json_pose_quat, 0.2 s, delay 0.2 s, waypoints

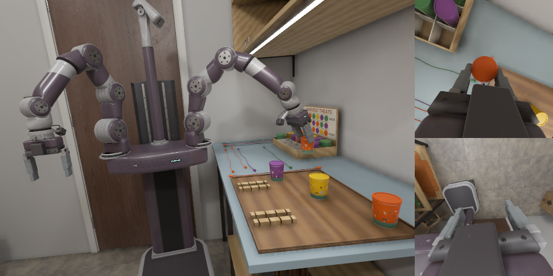R 274 -340 129, 0 0 -100, 0 -100 0, 94. L 222 624 133, -3 41 -91, 100 9 1, 54. Base. Camera 1031 80 347, -97 15 -20, 17 98 -8
{"right": {"position": [0.274, -0.340, 0.129], "rotation": [0.000, 1.000, 0.000, -0.001], "gripper": 0.094}, "left": {"position": [0.222, 0.624, 0.133], "rotation": [0.150, -0.659, -0.723, -0.145], "gripper": 0.054}, "base": [0.000, 0.000, 0.000]}

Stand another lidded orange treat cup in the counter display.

{"right": {"rotation": [0.000, 1.000, 0.000, 0.000]}, "left": {"position": [0.070, 0.657, 0.132], "rotation": [0.171, -0.568, -0.796, -0.123], "gripper": 0.052}}
